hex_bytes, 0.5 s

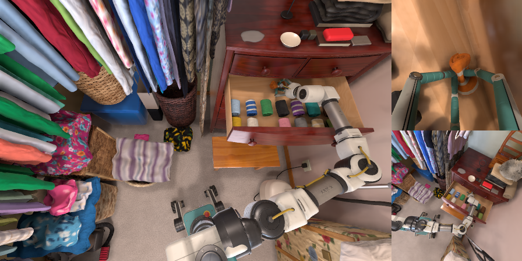R 508 880 618, -4 76 65, 77 -39 50, 11, tips 0 -10 198, 14 14 201, -5 -2 196. Base. Camera 1669, 0 93 36, 100 1 0

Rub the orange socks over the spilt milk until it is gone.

7DC79346B6AC9818BEFFF800800800800800800800800800800800800
